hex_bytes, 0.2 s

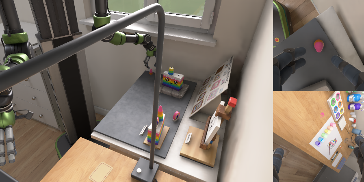R -402 539 391, 20 76 -62, 42 -64 -64, 126, tips 0 -75 146, 12 74 147, -12 74 147. L 116 749 1353, 0 100 -1, 91 0 42, 46, tips 0 32 145, 12 -31 146, -12 -31 146. Base. Camera 835, 0 59 81, 100 0 0

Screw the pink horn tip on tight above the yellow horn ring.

80080080080080080000080080080080080080080080080080880780D800800800A1D800800800800800800800800800800800800
